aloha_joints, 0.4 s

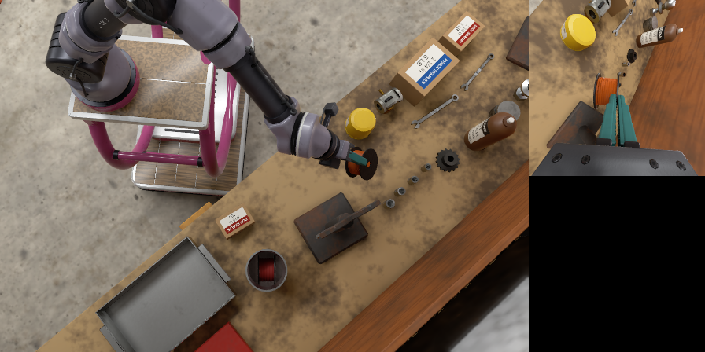R joints -86 32 -22 106 79 27 2, 415 585 195, 1 67 -74, 23 72 65, 3. Camera 666 369 1238, -18 -1 -98, -8 100 1
[-1.502, 0.555, -0.378, 1.847, 1.382, 0.466, 0.029, 0.03]

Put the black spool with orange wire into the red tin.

[-1.631, 0.490, -0.645, 1.916, 0.980, 0.563, 0.589, 0.01]
